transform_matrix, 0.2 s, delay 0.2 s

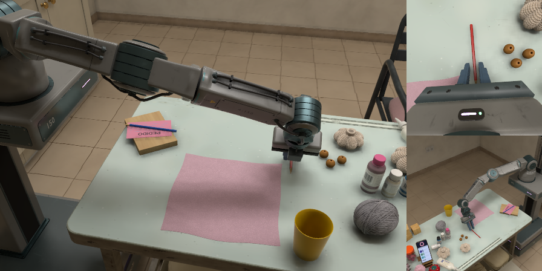R 769 50 23, 1 47 -88, 100 0 1, 20. Camera 692 -731 673, -16 77 -61, 98 20 0
matrix: -0.002 1.000 0.011 0.769 0.882 -0.003 0.472 0.050 0.472 0.010 -0.882 0.023; gripper: 0.020

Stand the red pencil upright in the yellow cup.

matrix: -0.002 1.000 0.011 0.769 0.882 -0.004 0.472 0.050 0.472 0.011 -0.882 0.013
